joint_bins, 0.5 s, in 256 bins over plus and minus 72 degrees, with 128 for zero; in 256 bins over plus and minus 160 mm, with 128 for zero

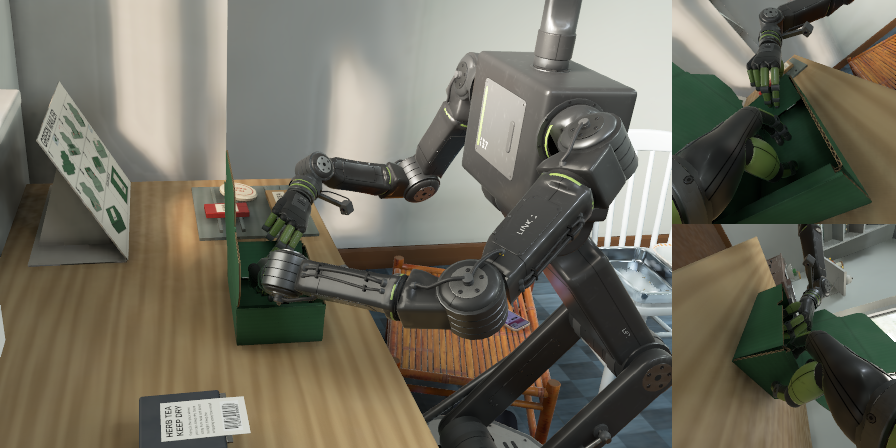R joints 8 27 -14 107 70 -54 -80, 478 -121 50, 58 23 -78, 6 94 32, 37, tips 16 26 123, 24 79 125, 6 75 125, -10 40 63, -21 40 57. L joints 53 28 -68 73 110 -54 -71, 490 18 27, 0 -31 -95, 2 95 -31, 31, tips 15 -21 125, 24 -67 125, 6 -67 125, -10 -40 66, -21 -39 60. Torso joints 393. Base. Camera 699 1161 739, -24 -87 -42, -97 23 7

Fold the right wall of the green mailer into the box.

128 128 128 128 127 129 128 60 128 133 127 128 124 128 128 125 128 128 128 127 128 128 127 128 128 128 128 128 128 128 88 128 124 127 128 128 128 128 128 128 128 128 128 128 128 128 128 128 128 128
